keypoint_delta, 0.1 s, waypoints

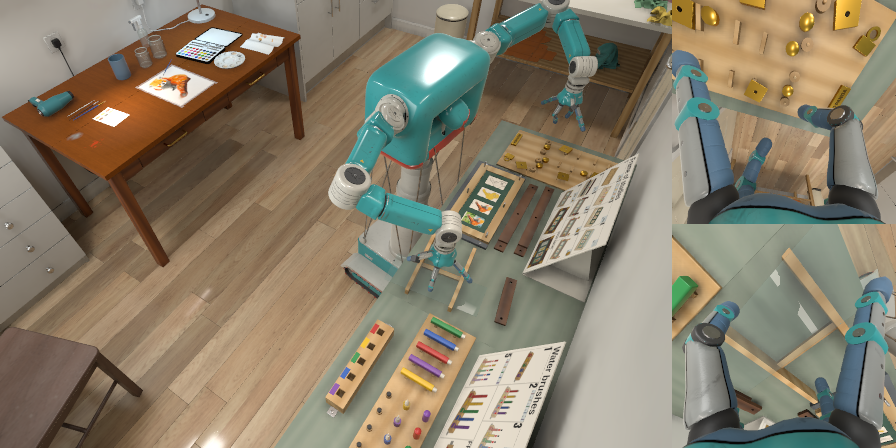R 264 1164 777, 0 100 1, 45 -1 89, 120, tips 0 -66 123, 94 0 111, 0 67 123, -96 0 109. L 805 1085 1400, 0 100 0, -87 0 -49, 45, tips 0 29 123, 96 0 109, 0 -29 123, -96 0 108. Base. Camera 1246, -3 77 64, 100 4 0

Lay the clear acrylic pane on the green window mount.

R496502496500499504500502494t500500500i504500496m500500500r500500500 L500500500497500498504500503t500500500i501500499m500501499r500500500 B500500500
